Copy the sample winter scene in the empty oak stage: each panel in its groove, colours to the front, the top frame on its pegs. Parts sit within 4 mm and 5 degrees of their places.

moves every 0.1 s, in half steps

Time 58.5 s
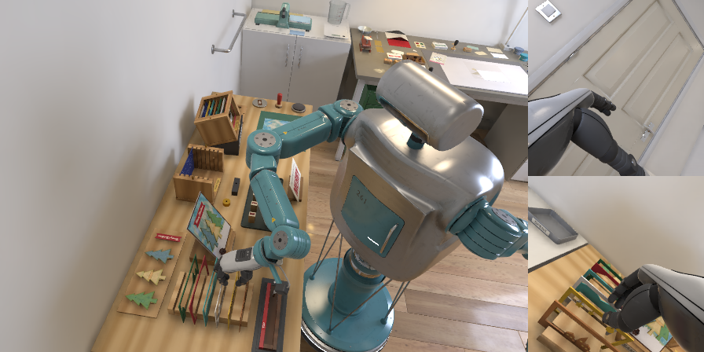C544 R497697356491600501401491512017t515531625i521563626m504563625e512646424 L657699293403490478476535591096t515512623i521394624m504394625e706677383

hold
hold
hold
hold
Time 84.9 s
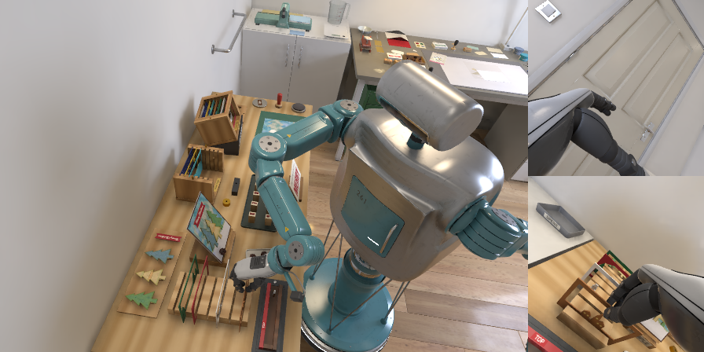C544 R506703355491600501401490511002t516539625i521555626m504555626e515646420 L657699293403490478476535591096t515512623i521394624m504394625e706677383

R500490500t500503499i500497499m500499499
R500472500t500508497i500495498m500498499
R500452500t501515495i499492497m500497498
R500436500t502520492i499488495m501494497e500456503
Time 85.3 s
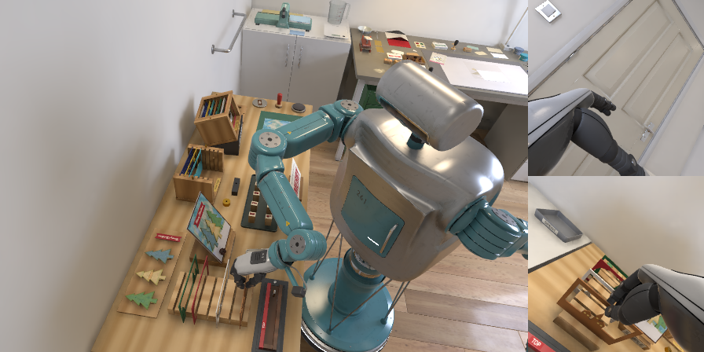C544 R506695355491600501401490511000t515541624i521554625m504554625e514643421 L657699293403490478476535591096t515512623i521394624m504394625e706677383

R500422500t502518493e504432504
R500408500m501493497e510418505
R500412500e512422508
R500430500e512442505
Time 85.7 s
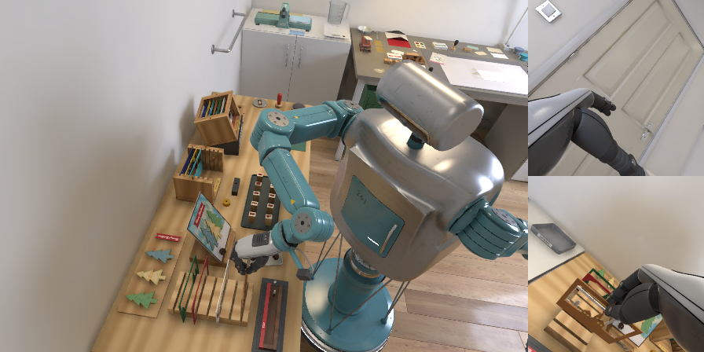C544 R506678355490600501401490511000t516542624i522553625m505554625e516628421 L657699293403490478476535591096t515512623i521394624m504394625e706677383

R500454500e508464506
Re505480503
hold
hold
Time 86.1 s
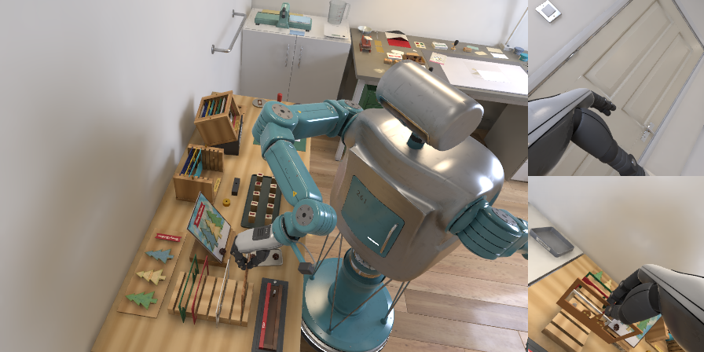C544 R506674355491600501401491511000t516542624i522553625m505554625e517623422 L657699293403490478476535591096t515512623i521394624m504394625e706677383

R500500500
R499496501
R491476508501500507500
R479454516501500516500e505462514
R460442533501500526500e504444529
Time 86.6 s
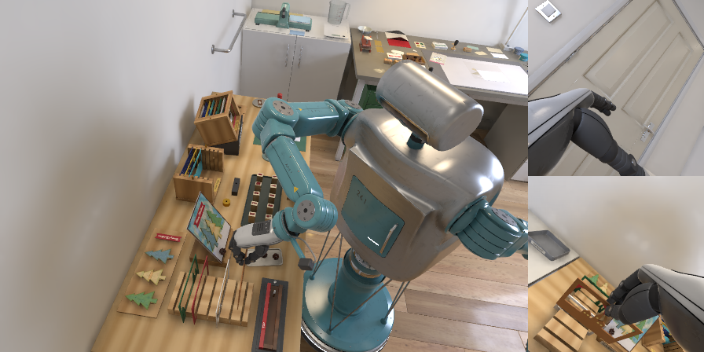C544 R504669356485599502402485511000t516542624i522553625m505554625e518619423 L657699293403490478476535591096t515512623i521394624m504394625e706677383

R442442552504502531500e493450544
R434450564505502536500e487458555
R433454569505500536500
R434464573505500536500
